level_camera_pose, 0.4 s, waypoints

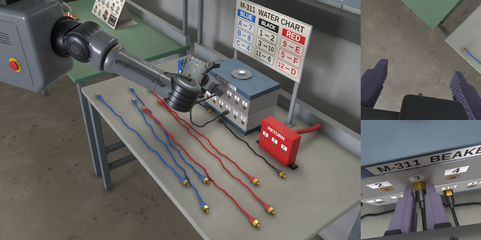R 158 845 1350, 58 72 37, 54 0 -84, 17. L -655 455 1772, 0 100 0, 90 0 -44, 94. Base. Camera 1771, -1 59 80, 100 1 0
R540711587558572537554500416017 L336614693500600500590500456094 B500500500

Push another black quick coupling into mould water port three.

R539712587558572537554500416029
